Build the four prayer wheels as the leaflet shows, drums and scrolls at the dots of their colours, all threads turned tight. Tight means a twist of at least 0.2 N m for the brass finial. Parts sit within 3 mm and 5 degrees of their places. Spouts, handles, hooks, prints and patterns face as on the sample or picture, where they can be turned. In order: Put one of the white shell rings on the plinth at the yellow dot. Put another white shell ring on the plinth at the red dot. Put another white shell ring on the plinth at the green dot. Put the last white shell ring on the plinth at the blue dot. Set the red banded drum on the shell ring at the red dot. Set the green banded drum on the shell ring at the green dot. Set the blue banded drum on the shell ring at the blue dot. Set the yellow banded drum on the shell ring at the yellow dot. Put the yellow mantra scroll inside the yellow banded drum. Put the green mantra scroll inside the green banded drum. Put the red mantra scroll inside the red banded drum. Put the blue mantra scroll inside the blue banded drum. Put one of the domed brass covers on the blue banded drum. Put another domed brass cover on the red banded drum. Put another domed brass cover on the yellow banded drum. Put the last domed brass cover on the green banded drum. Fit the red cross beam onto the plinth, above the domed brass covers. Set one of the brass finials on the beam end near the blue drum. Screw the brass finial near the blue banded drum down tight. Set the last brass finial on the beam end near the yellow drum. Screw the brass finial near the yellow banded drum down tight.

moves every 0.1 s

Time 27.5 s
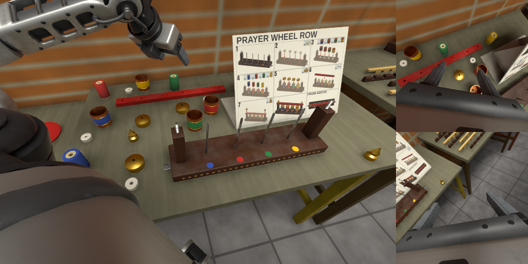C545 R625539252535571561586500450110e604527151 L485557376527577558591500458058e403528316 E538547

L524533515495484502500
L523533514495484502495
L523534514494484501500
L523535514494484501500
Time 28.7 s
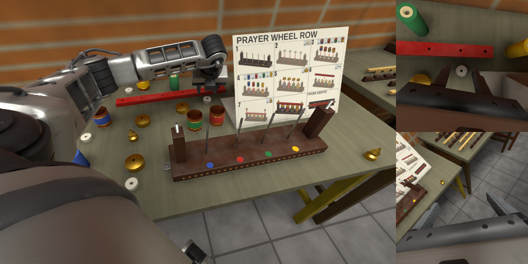C545 R625539252535571561587500450110e604527151 L509591390498587550600500504049e443547337 E538547

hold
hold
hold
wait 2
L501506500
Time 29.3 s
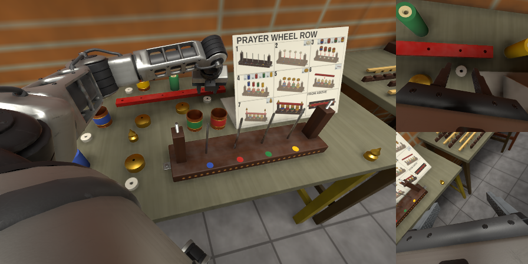C545 R625539252535571561587500450110e604527151 L509592390498587550600500504049e443548337 E538547

L502512499500500499500
L502515499
L501515500
L501512500
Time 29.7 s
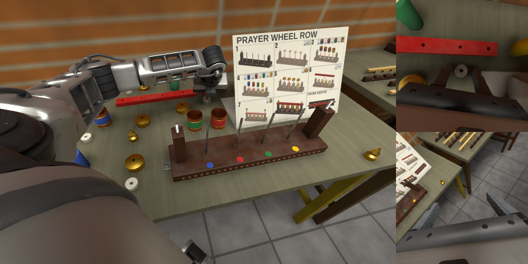C545 R625539252535571561587500450110e604527151 L510598390499587550600499504049e444550337 E538547

L500508500
L500504500
L500502500
hold
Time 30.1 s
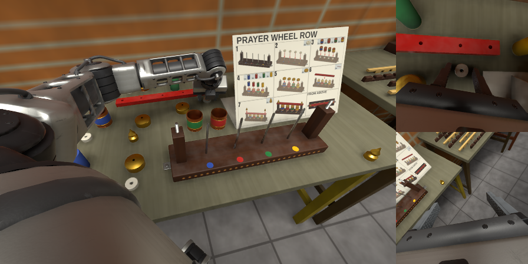C545 R625539252535571561587500450110e604527151 L510600390499587550600499504049e444551336 E538547

hold
L500499500500500500494
hold
L500500500500500500494
